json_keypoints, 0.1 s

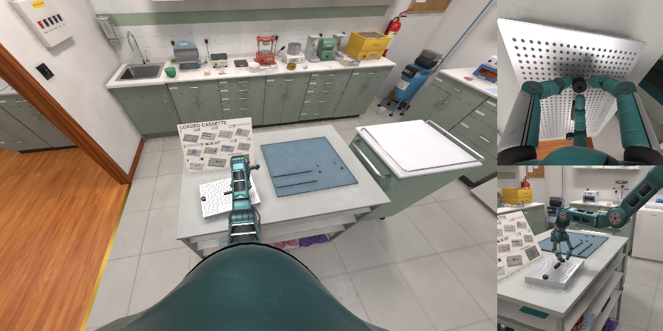R 578 56 61, -19 1 -98, -98 7 19, 31, tips 0 -24 152, 21 12 152, -21 12 153. Base. Camera 106 2 840, 63 2 -78, 3 -100 0
{"arm": {"points": [600.8, 54.8, 178.3, 603.0, 54.4, 55.6, 552.9, 57.9, 65.4], "thumb": [0.0, -23.8, 152.1], "index": [20.6, 11.9, 152.4], "middle": [-20.8, 12.0, 152.8]}, "base": [0.0, 0.0, 0.000]}

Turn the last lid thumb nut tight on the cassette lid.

{"arm": {"points": [599.9, 54.6, 178.2, 600.6, 54.3, 55.8, 553.4, 58.0, 65.1], "thumb": [0.0, -21.8, 152.2], "index": [18.6, 10.9, 152.4], "middle": [-17.8, 10.0, 152.8]}}
